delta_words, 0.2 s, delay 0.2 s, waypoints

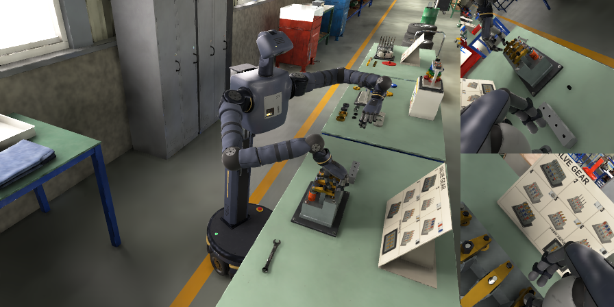R 432 792 1047, 0 100 0, 98 0 -17, 18, tips 17 34 123, 24 67 126, 6 66 125, -10 40 66, -21 39 60. L 705 736 1504, 0 100 0, 62 0 78, 23, tips 15 -27 124, 24 -66 125, 6 -66 125, -9 -40 66, -21 -39 59. Base. Camera 1823, 1 53 85, 100 -3 0

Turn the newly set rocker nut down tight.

R left 15 down 1 near 1 tipaway 0 open 7t495493501i500501500m500500500r500501499l500500500 L left 1 cw 1 open 1t500500500i500498501m500499500r500500500l500500500 B500500500
